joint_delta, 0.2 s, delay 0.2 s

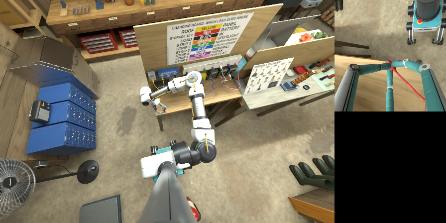R joints 103 15 -118 107 108 -88 24, 437 -82 70, -24 -40 -88, 42 78 -47, 5, tips 0 -5 197, 10 4 199, -10 5 199. Torso joints 428. Base. Camera 40 -16 1049, 36 -9 -93, -24 -97 0

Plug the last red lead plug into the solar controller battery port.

R610639446753267520153507t500504499i472494488m528494488 B500500500
